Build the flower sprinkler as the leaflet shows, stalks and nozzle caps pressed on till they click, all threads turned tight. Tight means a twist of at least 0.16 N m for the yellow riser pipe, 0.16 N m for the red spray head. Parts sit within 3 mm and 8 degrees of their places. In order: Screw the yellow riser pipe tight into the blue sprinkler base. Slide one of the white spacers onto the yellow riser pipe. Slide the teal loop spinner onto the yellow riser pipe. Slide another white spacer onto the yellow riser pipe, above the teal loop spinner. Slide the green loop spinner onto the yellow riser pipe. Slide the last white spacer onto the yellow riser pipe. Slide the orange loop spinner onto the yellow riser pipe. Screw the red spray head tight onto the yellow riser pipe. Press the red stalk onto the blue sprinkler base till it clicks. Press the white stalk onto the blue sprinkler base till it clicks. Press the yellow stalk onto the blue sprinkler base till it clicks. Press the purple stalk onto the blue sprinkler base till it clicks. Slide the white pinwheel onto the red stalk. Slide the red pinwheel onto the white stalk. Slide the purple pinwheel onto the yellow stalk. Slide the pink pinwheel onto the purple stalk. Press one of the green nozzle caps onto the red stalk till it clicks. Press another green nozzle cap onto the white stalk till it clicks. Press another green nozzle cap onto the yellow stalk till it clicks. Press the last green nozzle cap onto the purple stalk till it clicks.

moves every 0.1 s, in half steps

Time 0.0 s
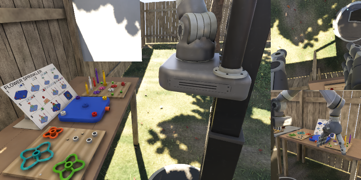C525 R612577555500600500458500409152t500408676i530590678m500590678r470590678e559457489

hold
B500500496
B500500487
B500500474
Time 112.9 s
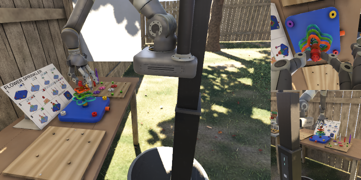C525 R414592481500600498592499462023t500475675i530599675m500521677r470595676e476447494

R502508501
hold
R500500500
hold
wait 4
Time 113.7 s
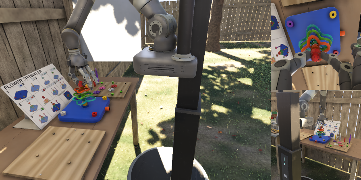C525 R414592481500600498592499462023t500475675i530599675m500521677r470595676e476447494

R501500498500548500500
R501500498500596500500
R501500498500612500500
R501502498500614500500
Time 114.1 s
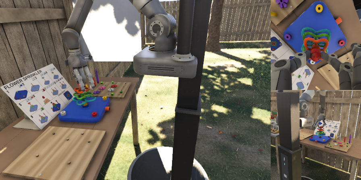C525 R414593481499600498556499417023t500475675i530599675m500521677r470595676e475445488

R501500498500616500500
R501500498501616498500
R499502498501614498500
R498500499500614500500
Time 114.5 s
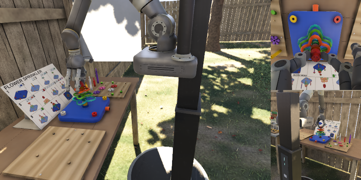C525 R414593480499600499471499404023t500475675i530599675m500521677r470595676e473444478

R498500499500616500500
R498502499500616500500e490500445
R498500499502614501500
R500500500502614501500
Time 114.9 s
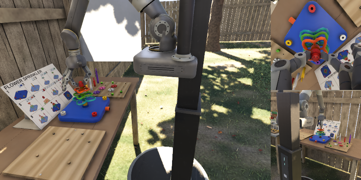C525 R414593480499600501407499463023t500475675i530599675m500521677r470595676e471444467

R499502502500614500500
R499500502500614500500
R499500502500614500500
R499502502500614500500
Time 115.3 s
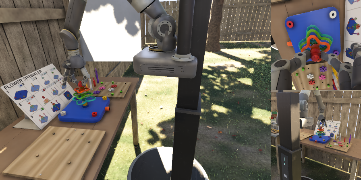C525 R413593480500600502413499549023t500475675i530599675m500521677r470595676e469445457

R499502502500614500500
R499500502500614500500
R501500502500616500500
R501502502500614500500
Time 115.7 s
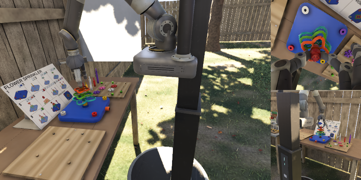C525 R413593481501600501484499599023t500475675i530599675m500521677r470595676e467448447

R502502501500614500500
R502500501502614501500e489526443
R502502501502614499500
R502502501500616500500
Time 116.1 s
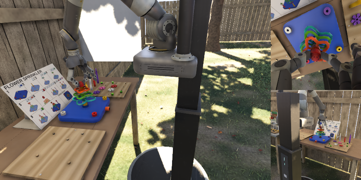C525 R414593481502600500566499575023t500475675i530599675m500521677r470595676e465454435

R502500501500616500500
R502500501500614500500
R502502499500614500500
R502500499500614500500
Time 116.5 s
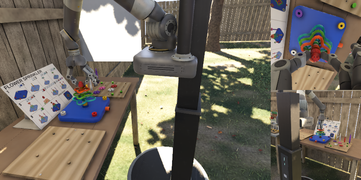C525 R414593481501600499600499495023t500475675i530599675m500521677r470595676e463461424

R501500498500614500500
R501502498500610500500
R500500500500570500500
R500500500500524500500
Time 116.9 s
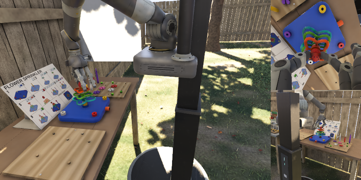C525 R414593481500600498570499428023t500475675i530599675m500521677r470595676e462470415

hold
hold
R500500500500500500500t500514495m500478492
R500498500t500501500m500498500
Rt500499500m500501500
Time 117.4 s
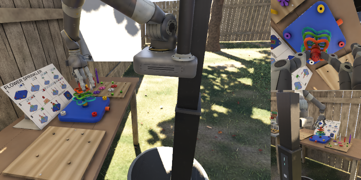C525 R414593481500600498568499427025t500474675i530599675m500522678r470595676e462470415

R500500500500492500500t500498500m500502500
R500500500500450500500t500497499m500503499
R500500500502406501500t500496500
R499500502502388501500m500503500
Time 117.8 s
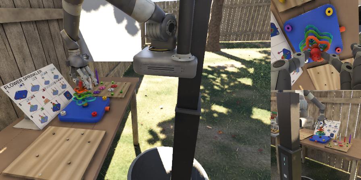C525 R414593481500600499591499458031t500471675i530599675m500525677r470595676e463465419

R499498502500386500500t500499500i500508495m500504500r500510495
R498498499500384500500t500499500i500514491r500517491
R500500500502386501500i500519487r500517490
R500500500499386502500t500499501i500515489m500501501r500516489
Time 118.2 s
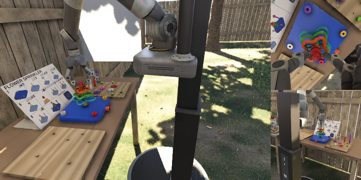C525 R414593481501600500590499544036t500469675i530612667m500529677r470609669e464456430

R500498500499386502500i500511491m500501501r500513490
R499498502500386500500i500507494r500510493
R500500500500386500500r500506495
R501500498500384500500r500503497
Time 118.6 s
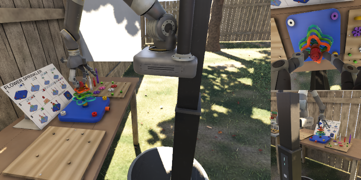C525 R414593481500600500522500597038t500468676i530623658m500530678r470624658e466449443

R500500500500384500500i500501499
R500500500498386499500r500503497
R500500500498386499500r500503497
R498498499500386500500r500503497
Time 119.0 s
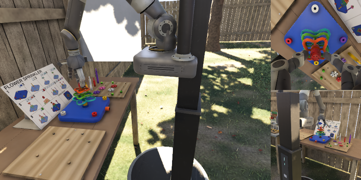C525 R413593481500600500437500578038t500468676i530624657m500530678r470619662e468446454

R500500500500386500500e506494537
R500500500500386500500r500506495
R500500500500386500500
R500500500500386500500r500505496
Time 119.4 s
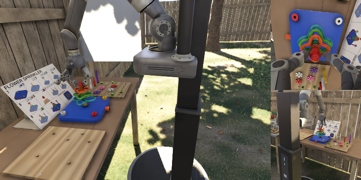C525 R413593481500600500400500500038t500468676i530624657m500530678r470622660e470444463

R502500499501386498500r500503497
R502500499501386498500
R500500500498386499500
R500500500498386499500
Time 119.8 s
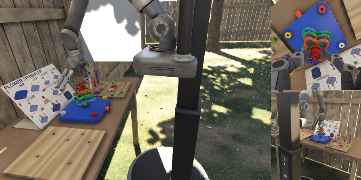C525 R414593480500600501429500430038t500468676i530624657m500530678r470624657e472444473

R502500501500386500500
R502500499500386500500
R501500498500386500500
R499500502500386500500e505506535
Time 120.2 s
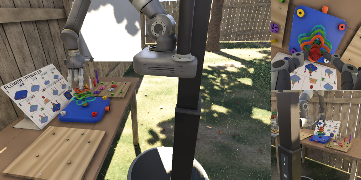C525 R414593480500600500521500402038t500468676i530624657m500530678r470625657e473445483

R501500502498386499500
R502500501498386499500
R502500501500394500500
R500500500500436500500
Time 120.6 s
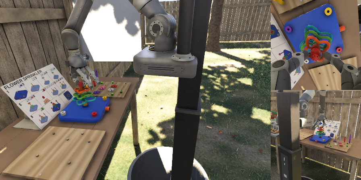C525 R414593481500600500588500453038t500469676i530624657m500530678r470625657e475447491

R498500499500480500500
hold
hold
R502500501t500505500m500495500
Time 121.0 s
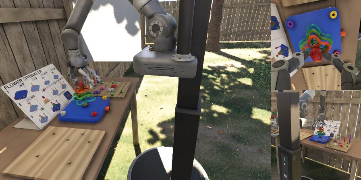C525 R414593481500600500592500461038t500469676i530624657m500530678r470625657e475447492

R502502501m500494500
Rt500506500m500494500
Rt500505500m500494500
Rt500500499m500494500
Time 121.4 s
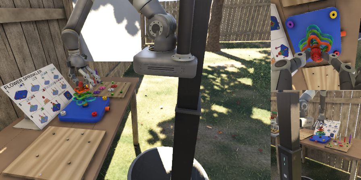C525 R414593481500600500592500461027t500473676i530624657m500523679r470625657e475447492

R501500498t500505498m500493497r500499501
Rt500515495i500495504m500478491r500494505
Rt500525490i500493506m500466483r500493506
Rt500528488i500492506m500463480r500492506
R500498500500508500500i500492506m500462480r500492506
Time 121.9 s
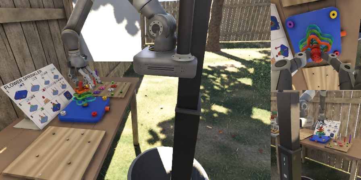C525 R414594481500600500592500461023t500475675i530618662m500521678r470618662e475447492

R500498500500546500500t500526489i500492506r500492506
R501498498500584500500i500492505r500492505
R501498498500580500500i500492505r500492505
R501498498500556500500i500492505r500492505
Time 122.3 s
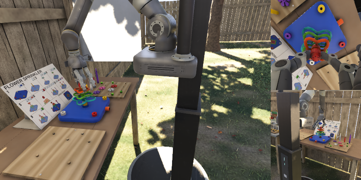C525 R414594481500600500564500423023t500475675i530608669m500521678r470608669e474446487

R501498498500540500500i500492504r500492505
R501498498500536500500i500492504r500492505
R500498500500538500500i500493504r500493504
R500498500500542500500
